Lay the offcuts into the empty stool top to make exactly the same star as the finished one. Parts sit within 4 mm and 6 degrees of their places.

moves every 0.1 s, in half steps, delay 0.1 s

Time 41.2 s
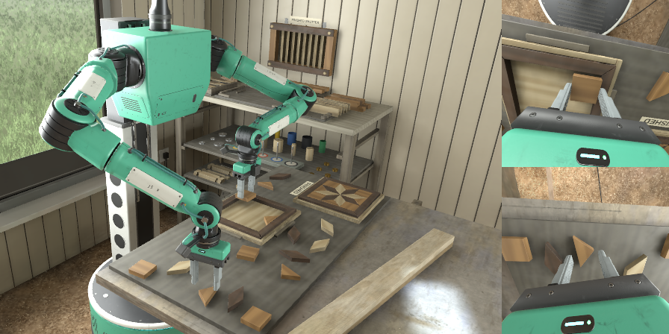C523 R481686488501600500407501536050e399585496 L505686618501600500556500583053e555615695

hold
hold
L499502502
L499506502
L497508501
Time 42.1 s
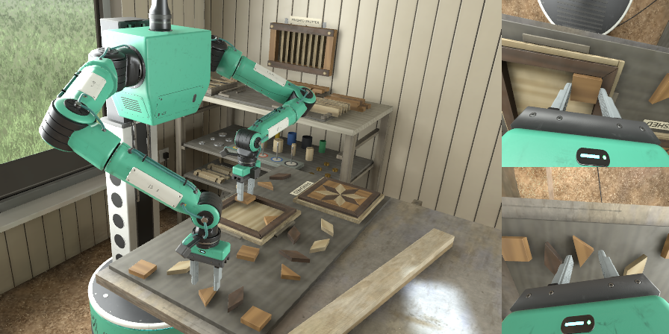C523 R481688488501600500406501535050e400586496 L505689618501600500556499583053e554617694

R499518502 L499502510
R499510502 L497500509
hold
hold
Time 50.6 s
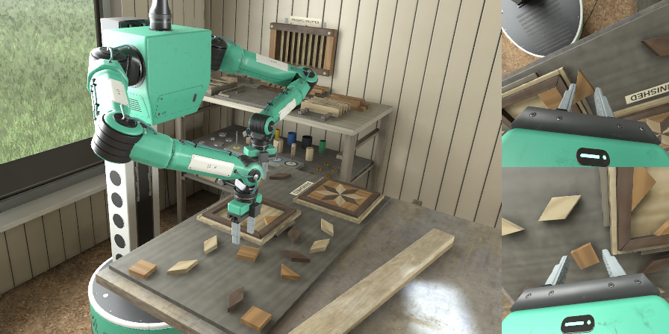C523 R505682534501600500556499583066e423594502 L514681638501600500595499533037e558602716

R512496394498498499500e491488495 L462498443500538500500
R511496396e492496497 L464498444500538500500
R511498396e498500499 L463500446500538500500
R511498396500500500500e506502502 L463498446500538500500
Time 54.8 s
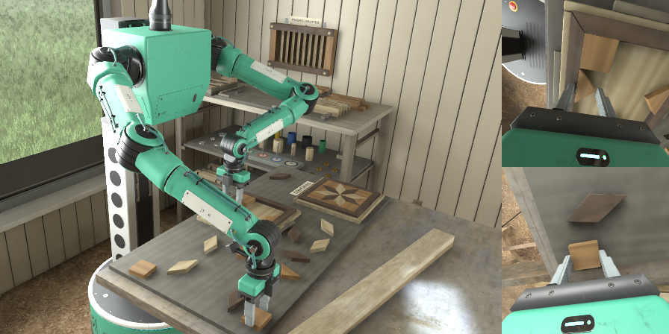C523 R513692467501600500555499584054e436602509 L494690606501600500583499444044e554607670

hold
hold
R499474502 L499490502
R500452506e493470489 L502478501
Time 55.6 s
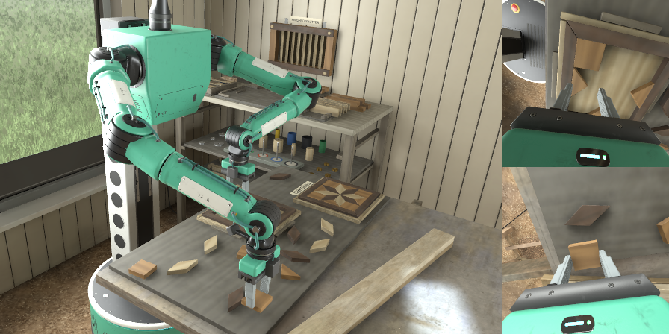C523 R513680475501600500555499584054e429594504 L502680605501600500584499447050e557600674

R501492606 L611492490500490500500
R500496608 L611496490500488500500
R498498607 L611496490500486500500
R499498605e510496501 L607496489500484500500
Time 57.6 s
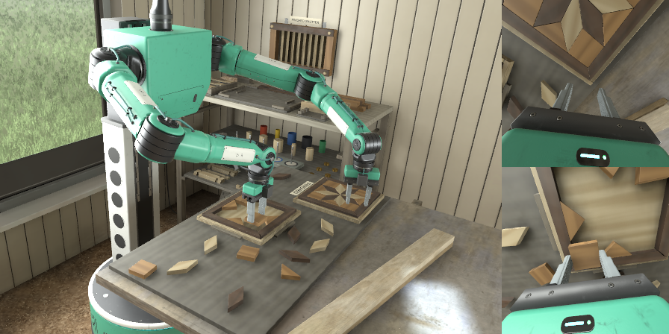C523 R514683573501600500556500583054e448598515 L600678596500600500599500487050e558595675

R498510499
hold
hold
hold
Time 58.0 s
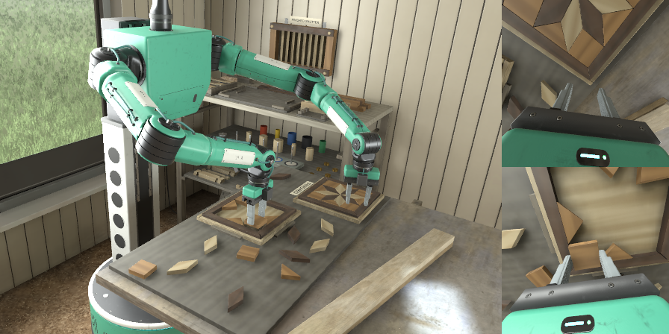C523 R514685573501600500556500583054e447599515 L600678596500600500599500487050e558595675

hold
hold
R498498499
L496498499
R498498499
R498498499
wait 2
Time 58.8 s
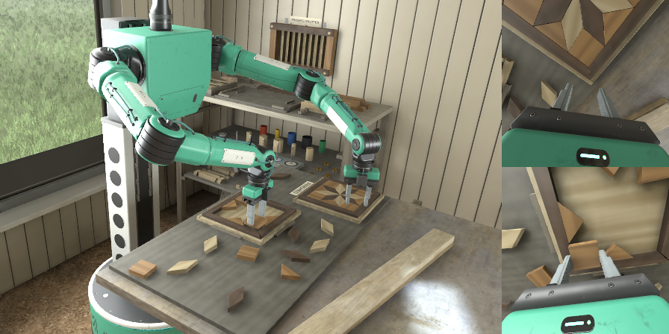C523 R514685572501600500556500583054e447599515 L600678596500600500599500487050e558595675

R500502500
R500506500500502500500
R497510501
R497510501
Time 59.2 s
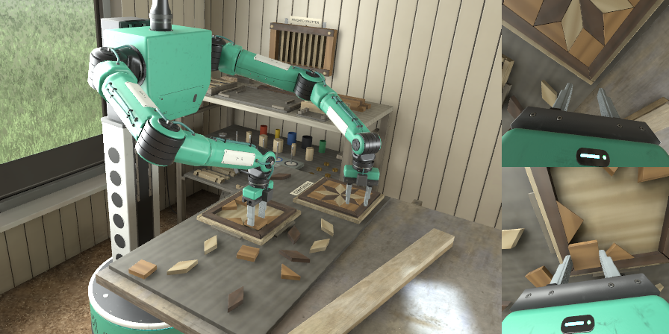C523 R514686572501600500556500583054e447600515 L600678596500600500599500487050e558595675

R500510500
R500508500
R499506497
R498502493500500500510
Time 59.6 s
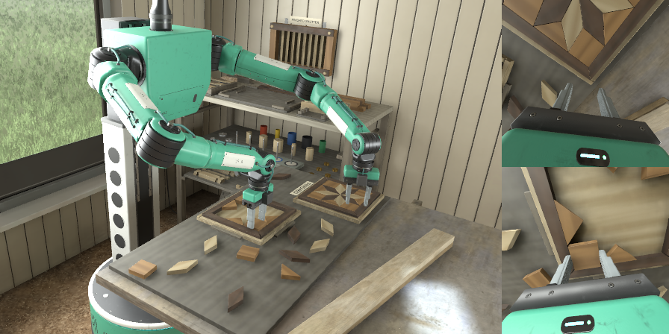C523 R514689572501600500556500583054e447601515 L600678596500600500599500487050e558595675

R497500495500500500507
R499498497
hold
hold
hold
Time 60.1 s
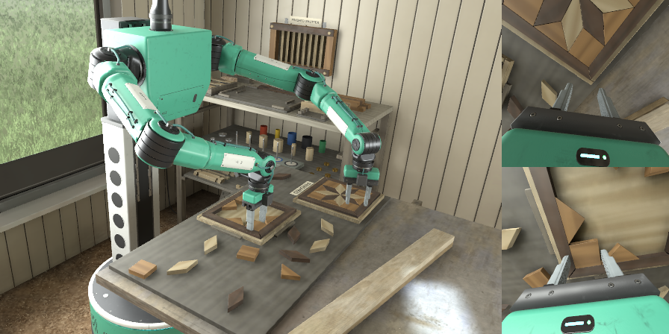C523 R514689571500600500556500583061e447601515 L600678596500600500599500487050e558595675

R497488501
R498478499500498500506
R496470482501496498500
R492470461500494500500e481474481
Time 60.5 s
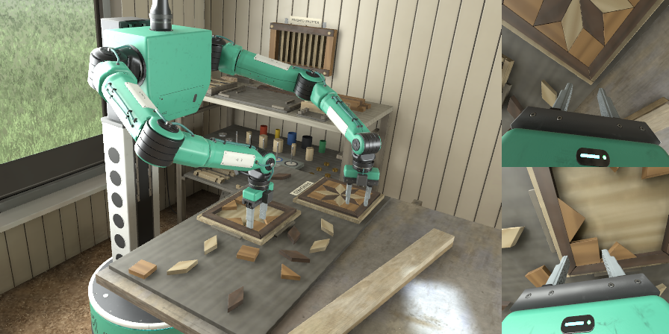C523 R514685570501600500555499583067e446599514 L600678596500600500599500487050e558595675

R487476437500488500500e468474475
R482488420500482500500e457478471
R481496411500480500500e453484472
R483498412500478500500e456484475
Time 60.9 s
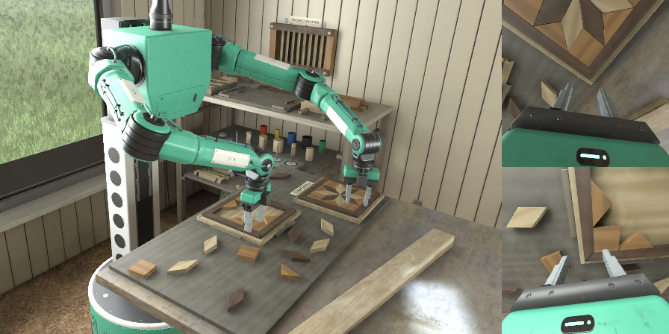C523 R511682554501600500545499589067e437594507 L600678596500600500599500487050e558595675

R482504420500478500500
R485508430498482499500
R489518450498486499500
R492524468500490500500
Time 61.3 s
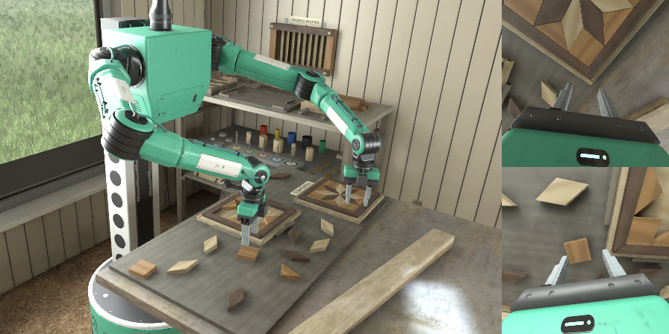C523 R508684539501600500532500595067e429593504 L599678596500600500599500487050e558595675

R494516485
hold
R499498502498500499500
hold
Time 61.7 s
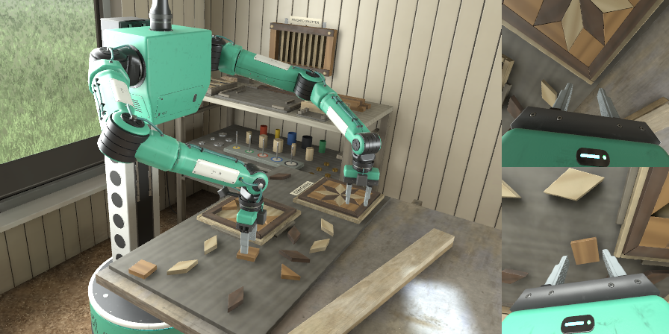C523 R508687536501600500530500595067e428594504 L600678596500600500599500487050e558595675

hold
R499512502
R499526502
R499528504
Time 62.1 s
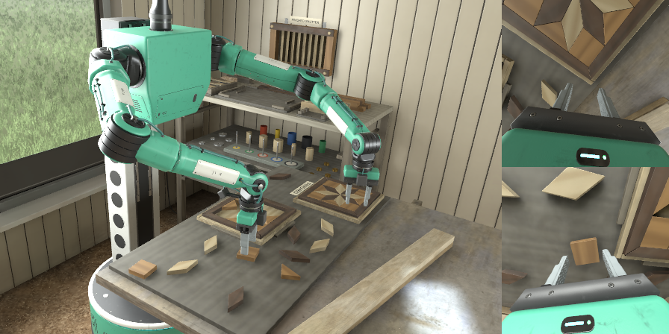C523 R508690537501600500530500595067e429595504 L600678596500600500599500487050e558595675

R499518502
hold
hold
R499498502500500500483
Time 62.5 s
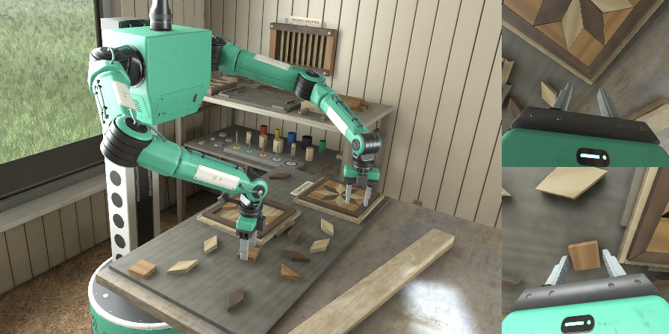C523 R508692537501600500530500595067e429597505 L599678595500600500599500487050e558595675

hold
hold
hold
R497494501
R497474501500500500494
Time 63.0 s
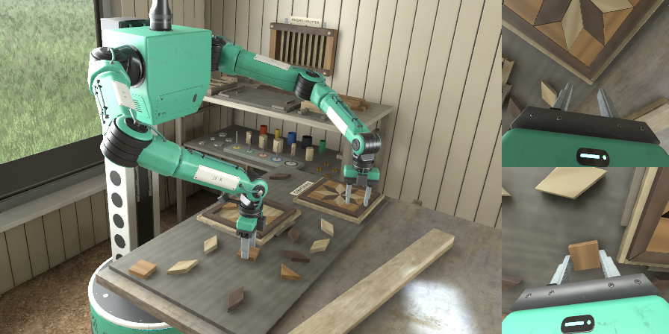C523 R508692537501600500530500595054e429597505 L600678596500600500599500487050e558595675

R501452504e500472494
R508444520500502500500
R516446541500504500500
R527464572500506500500
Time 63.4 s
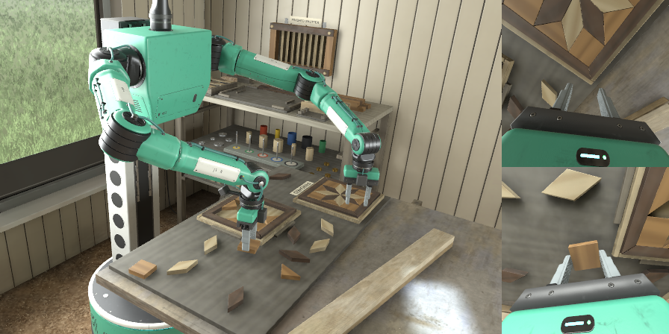C523 R509683539501600500531500595054e431592504 L599678595500600500599500487050e558595675

R534482594500508500500
R539494606500512500500e575512540
R541496606500514500500e581512548
R540498608500516500500e579518554
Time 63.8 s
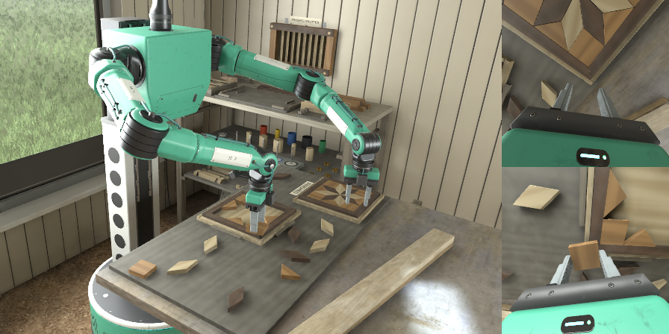C523 R515680556501600500537500593054e441593509 L600678596500600500599500487050e558595675

R539498606500518500500e572522556
R539498606501516498500e571520559
R539500604501514498500e568518563
R535502596500512500500e563518565
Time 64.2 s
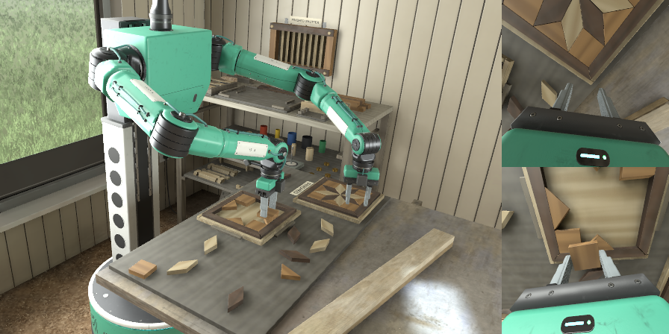C523 R525680582501600500549500587054e460597524 L600678596500600500599500487050e558595675

R531504584500510500500e550518559
R523510563501508498500e537520548
R514518540501506498500e522520535
R504520520
